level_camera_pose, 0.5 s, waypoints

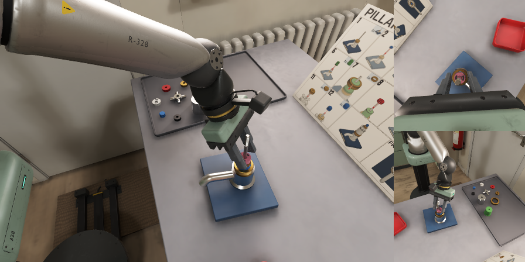R 70 408 268, 37 90 -23, -53 0 -85, 38. Base. Camera 530, -7 76 64, 100 9 0
R517602317537590477447500415038 B500500500

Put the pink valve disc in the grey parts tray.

R517599317537590477447500415000
